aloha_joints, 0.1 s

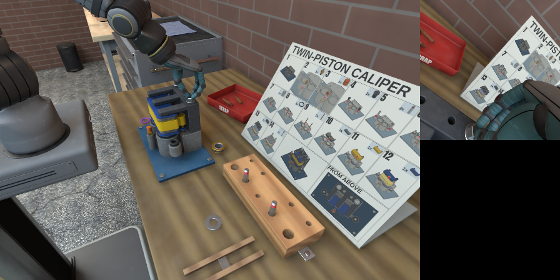R joints 57 -4 35 130 25 19 -30, 436 -109 183, 0 0 -100, 98 -20 0, 1, tips 14 34 103, 19 47 104, 5 47 104. Torso joints 591. Base. Camera 252 -619 457, 33 72 -62, 90 -44 -3
[0.990, -0.076, 0.618, 2.261, 0.438, 0.332, -0.526, 0.01, 0.014, 0.034, 0.103, 0.019, 0.047, 0.104, 0.005, 0.047, 0.104, 0.591, 0.000, 0.000, 0.000]

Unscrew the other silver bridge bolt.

[0.950, 0.036, 0.471, 2.178, 0.795, 0.565, -1.323, 0.00, 0.015, 0.049, 0.096, 0.018, 0.040, 0.102, 0.005, 0.042, 0.101, 0.590, 0.000, 0.000, 0.000]
